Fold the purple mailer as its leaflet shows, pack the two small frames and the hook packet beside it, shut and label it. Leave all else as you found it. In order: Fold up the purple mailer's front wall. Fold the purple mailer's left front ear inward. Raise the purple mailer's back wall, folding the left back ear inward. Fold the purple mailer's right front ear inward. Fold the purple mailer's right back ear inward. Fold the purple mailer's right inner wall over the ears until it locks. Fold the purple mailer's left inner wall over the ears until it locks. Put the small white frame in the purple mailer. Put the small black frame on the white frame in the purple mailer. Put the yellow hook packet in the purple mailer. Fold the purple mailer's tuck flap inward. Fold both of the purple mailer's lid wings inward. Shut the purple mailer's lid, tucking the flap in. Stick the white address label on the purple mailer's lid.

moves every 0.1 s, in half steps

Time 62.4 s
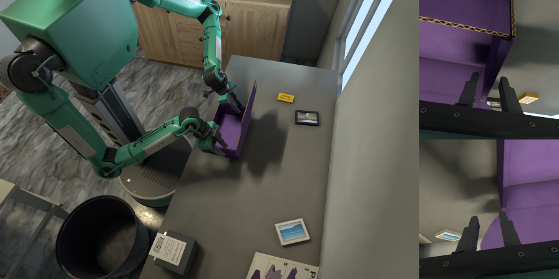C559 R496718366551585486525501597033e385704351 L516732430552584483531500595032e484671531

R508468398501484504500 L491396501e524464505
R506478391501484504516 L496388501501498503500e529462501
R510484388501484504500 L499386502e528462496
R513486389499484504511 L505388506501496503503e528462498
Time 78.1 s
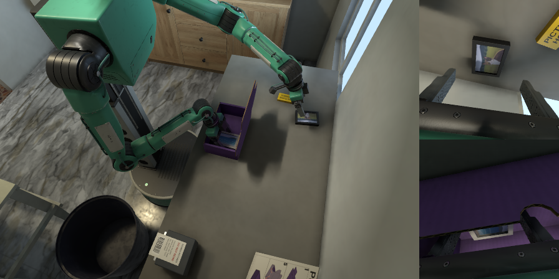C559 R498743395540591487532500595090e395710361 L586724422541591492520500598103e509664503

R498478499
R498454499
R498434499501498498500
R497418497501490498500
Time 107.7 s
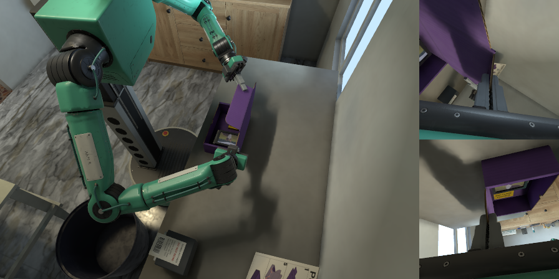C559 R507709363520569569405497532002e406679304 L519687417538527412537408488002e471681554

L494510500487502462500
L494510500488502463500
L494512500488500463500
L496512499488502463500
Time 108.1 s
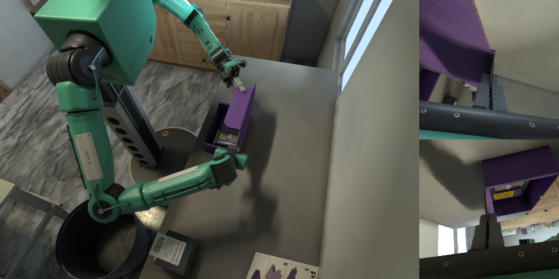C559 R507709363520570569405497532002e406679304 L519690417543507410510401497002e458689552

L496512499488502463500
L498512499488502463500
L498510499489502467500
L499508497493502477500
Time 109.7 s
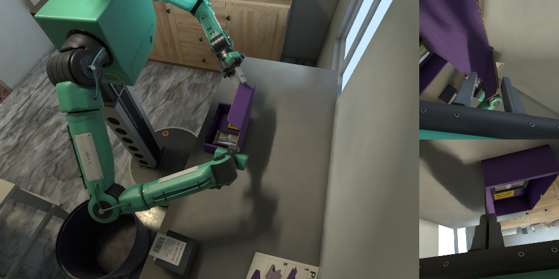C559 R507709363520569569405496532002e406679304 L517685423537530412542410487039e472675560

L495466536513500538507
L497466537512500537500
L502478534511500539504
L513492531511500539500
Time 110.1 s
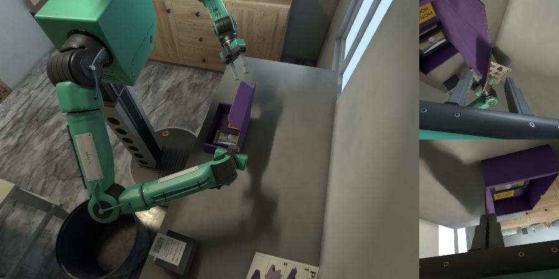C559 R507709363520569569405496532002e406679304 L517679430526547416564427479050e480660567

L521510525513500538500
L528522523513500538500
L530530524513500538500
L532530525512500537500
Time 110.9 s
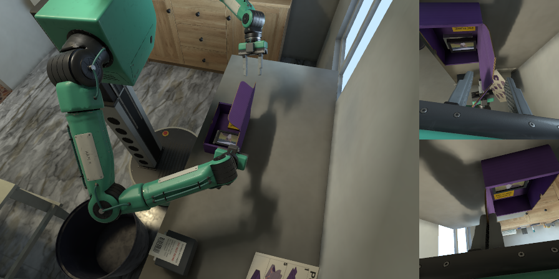C559 R507709363520569569405496532002e406679304 L530689440493567426592476469050e490652563

L522536509512500535500
L514546496511500533500
L501556475509500526493
L490562457506500514500
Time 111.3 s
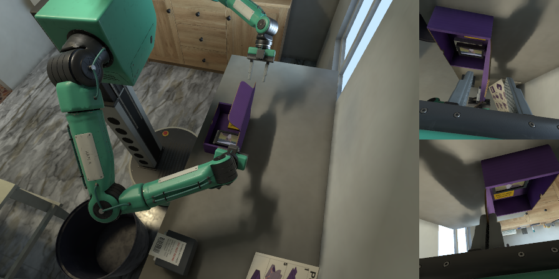C559 R507709363520569569405496532002e406679304 L533697440477569431595499468050e495656554

L484558451503500505490
L483544459
L487526473
L493512487500498500500
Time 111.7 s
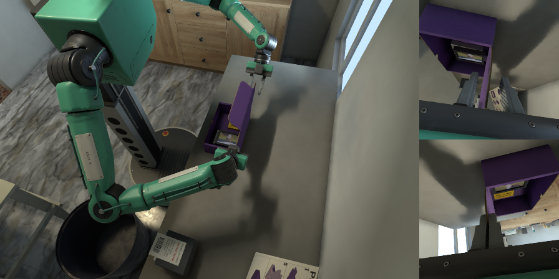C559 R507709363520569569405496532002e406679304 L530709430474569433595504468035e496662547

hold
L499500502500500500500
L497498501500500500465
L497498501
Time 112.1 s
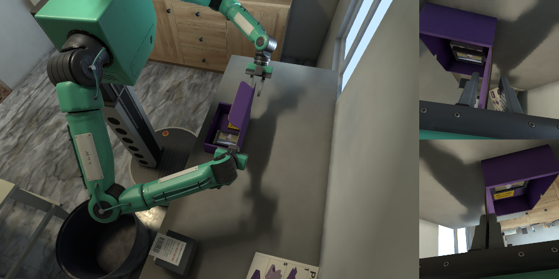C559 R507709363520569569405496532002e406679304 L530709430474569433595504468032e496662546

hold
hold
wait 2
R496498501500506500500 L497498503500494500500
R493498502500512500500 L495498503500488500500
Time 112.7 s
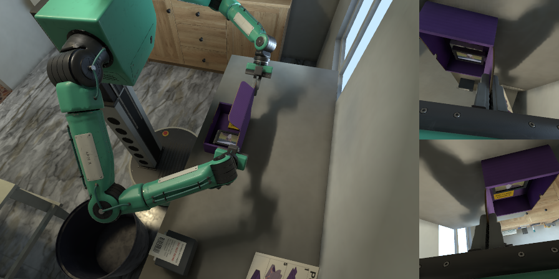C559 R507709363521569569406496533002e405679304 L530709429476569432595504470002e496662547

R491498503498522499500 L491498503501478498500
R488498505498532499500 L488498505501470498500
R488498505498538499500 L486498504501464498500e485492529
R488498505500538500500 L487498502503460499500
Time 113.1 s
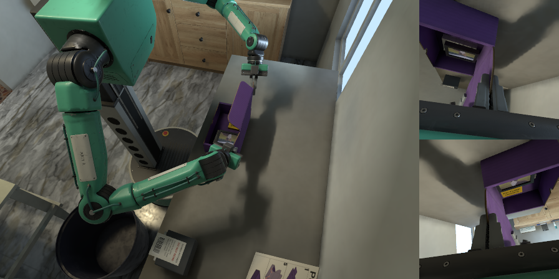C559 R506709364535570562415497552002e397679304 L529709430491570429599503490002e492662553

R490498505500540500500e460512513 L487498502503460499500
R489498507498542499500e462516520 L487500502501460498500
R489498507498540499500e465522525 L487500500501460498500
R489498507500540500500 L487500500503460499500
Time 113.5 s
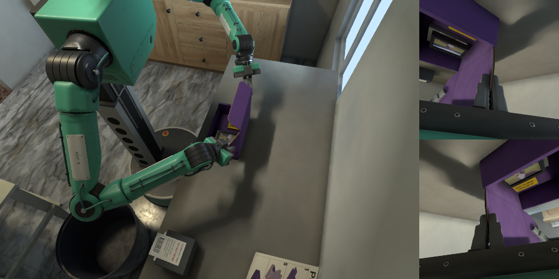C559 R504709365552570549433498574002e388682307 L526709430512570430598502519002e488663557

R489498507500540500500 L488500498502460501500
R491498508500540500500 L490500499501460498500
R491500508500540500500 L488500498501460498500
R491500508498542499500 L490500499501460498500
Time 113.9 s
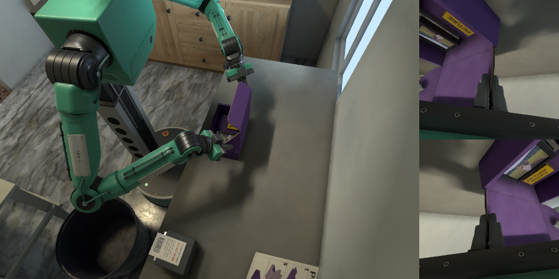C559 R502709367564570532457499590003e383690317 L524709429532570436589502546002e481672554

R493500508498542499500 L490500497501458498500
R493500508500540500500 L492500498501458498500
R496500507500540500500 L493500496501460498500
R496500507500542500500 L493500496501460498500
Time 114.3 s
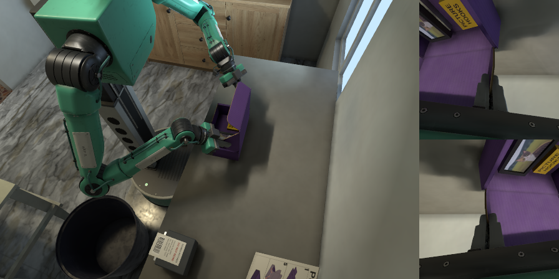C559 R501709370571570512484500599003e380700334 L522709428550570448572501570002e474684547

R496502507500542500500 L493500496501458498500
R495502509500542500500 L493500496501458498500
R496502507499542497500 L493500496499460496500
R494504506497542495500 L491502495498460493500e472540443
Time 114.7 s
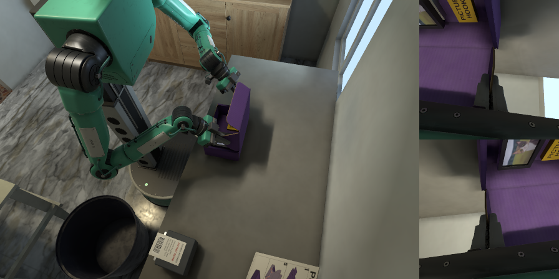C559 R501709372572569491513500599003e379707354 L520709426563569464549501587002e468694535

R491506508497540489500 L489504496495460488500e468536448
R489506507496540486500 L488504498494462486500
R486510506496534480500 L485508502491466481500
R484512505495530475500 L484510504489472476500
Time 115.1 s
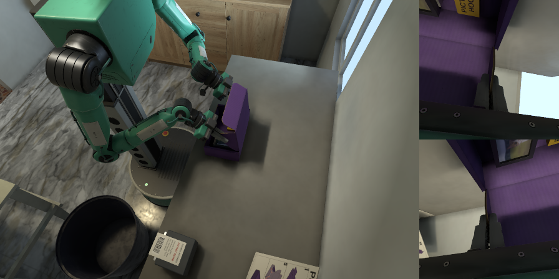C559 R500710375574562473535499594003e374709372 L518710425575562477528501596003e460701525

R480514504490522470500 L481514507488480471500
R479516502489516467500 L481516509487486467500
R479516500488508465500 L482520511488492463500e464504522
R480518498486504464500e442476530 L481522513488496463500e473500527
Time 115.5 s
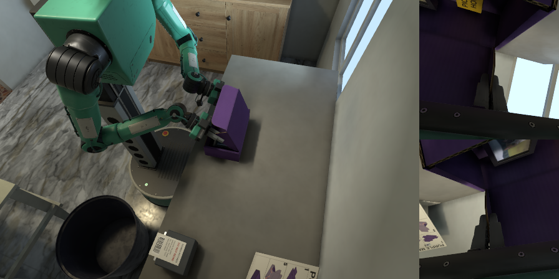C559 R496713377584538462544493590003e360705381 L513713425590538481518506598003e451704527

R480520498486502464500e452478527 L483524514490500464500e479498527
R482522499485500468500 L486522512492502466522
R486518498488500477500 L490520512496500474500
R490512497492500485500 L489514509497500482500
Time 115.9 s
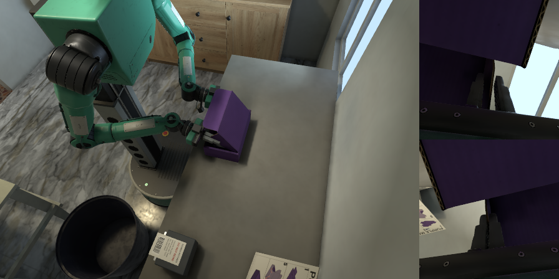C559 R493717377591515460541493591002e352702383 L511717428596514477522508597025e447703533

R495504503e497498495 L477504506
Re499500502 L464498510501502498500
L443492516503504499500
L430492522504504499500
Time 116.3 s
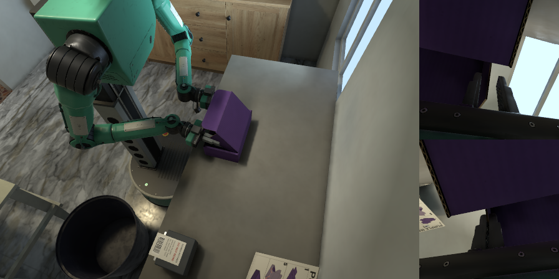C559 R492718377591512460540493591002e351702383 L504717430596511475524507597025e444703536

L432492529504504499500e474488538
L444494539506506500500
L471496554511510504500
L496498566517516507500
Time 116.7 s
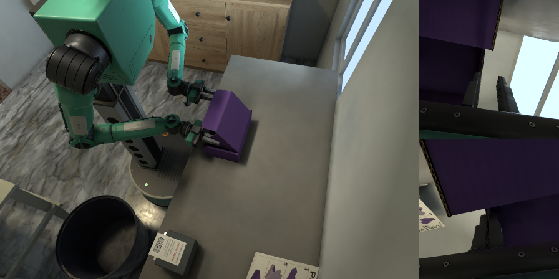C559 R492718377591512461540493591002e352701383 L493716438595513471529502596025e439699547

L519500569522520511500
L532498566526524512500e549422591
L545494558527524513500e560414583
L554490550527524515500e562412569
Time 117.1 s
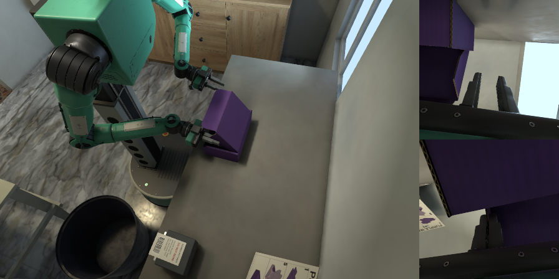C559 R492718377591512461540493591002e352701383 L499716452587527460544489589025e449683565

L563484534527524515500
L567480521527526513500
L569476509527526513500
L568474498529524515507
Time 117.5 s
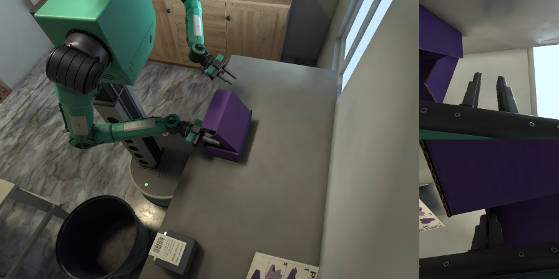C559 R492718377591512461540493591002e351701383 L513713457576544452562477575025e462667574

L560468487529524515500
L551460476527524515508e584440486
L530454465527524515500
L510450455529524515505
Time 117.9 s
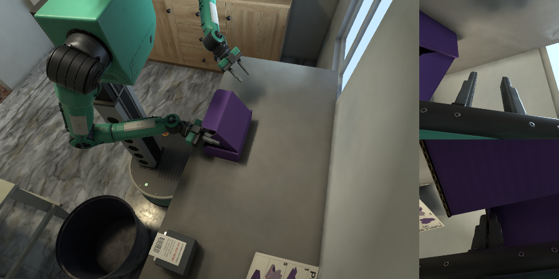C559 R492718377591512461540493591002e351701383 L524705453562561450576471558038e479655571

L485450447529526515500
L467452446527526515506
L454456444527526515500
L450456445529524515505
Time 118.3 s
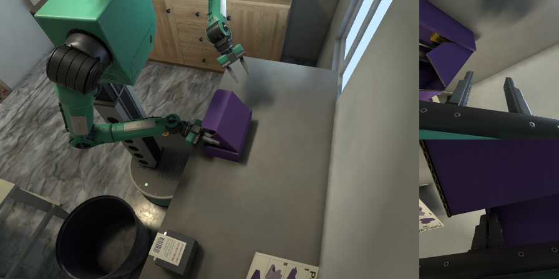C559 R492718377591512461540493591002e351701383 L519695442545576453588470536049e494649561

L450458445529524515500e575470419
L450458445529526515506
L450460445527526515500
L448464444527524515506
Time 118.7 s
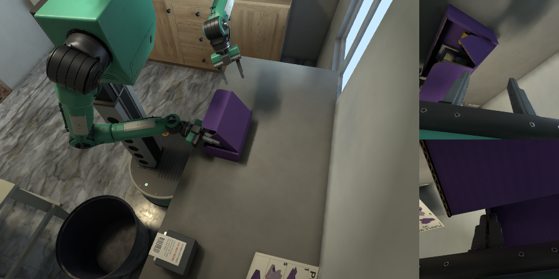C559 R492718377591512461540493591002e351701383 L509686431529589464596474513060e508643542

L452470439529524515500
L455478436529524515505
L456490432527526515500
L459498431527526515506
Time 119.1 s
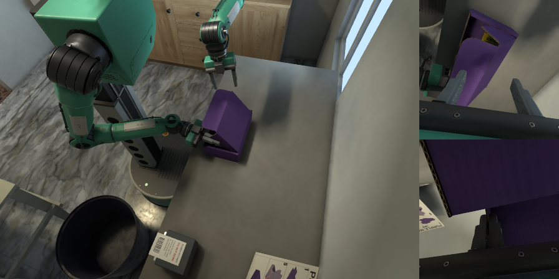C559 R492718377591512461540493591002e351701383 L499682418514597479598484490071e518638518

R498498499 L461506429527524515500
L466514429526524512500
L469520430520520510500
L472518435515514507500
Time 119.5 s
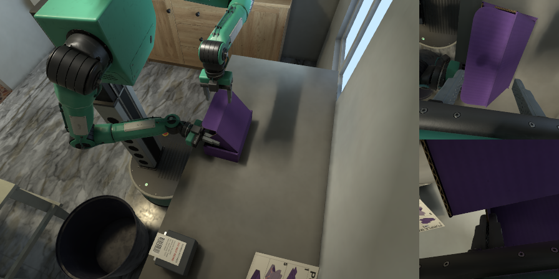C559 R492718377591512460540493591002e351701383 L492685403502600496596497472077e520637493

L478514449509508505500e494498431
L487508469
L494502486
hold
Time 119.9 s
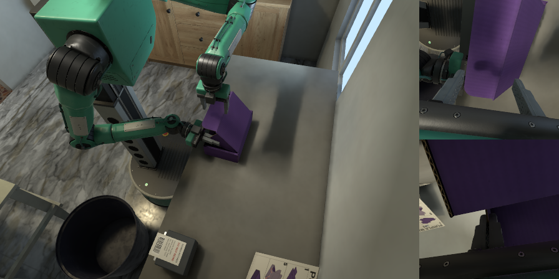C559 R492718377591512460540493591002e351702383 L489687395500600500595500468077e519637483

hold
hold
L501508498500502500500
L502518492500502500494
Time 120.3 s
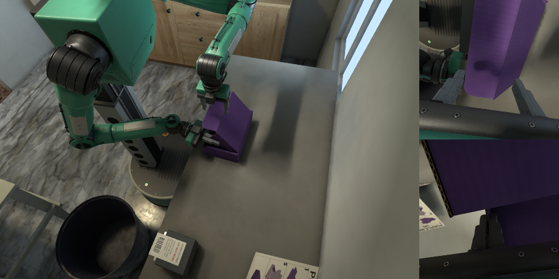C559 R492718377591512460541493591002e351702383 L489688395500600500595500468077e519637483

L502530488501502498500
L502538488499504497487
L499540491
R497498501501500498523 L496534499500500500494
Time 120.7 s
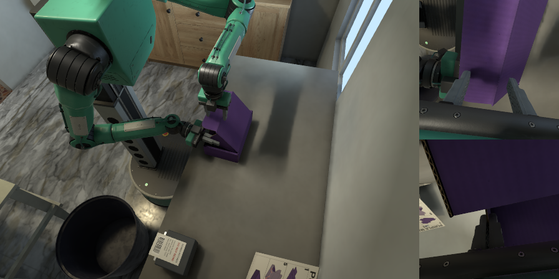C559 R492718377591512460541493591002e351702383 L490695392501600500594499466059e517641481

R490496505 L497524501
R481496509 L497514501499500497500
R459494519 L497506501
R440492525
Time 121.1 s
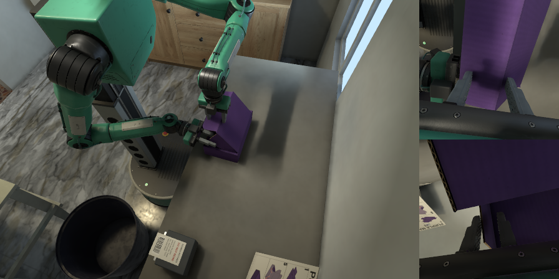C559 R488717378591511460541493591025e348700382 L490699392501600499594498466053e517643481

R428492524502498501500 L497502503
R426492511503498503500 L495504503499500497500
R435496486510494509500 L492510504497500495500
R449500461516488515500 L491514503496500492500
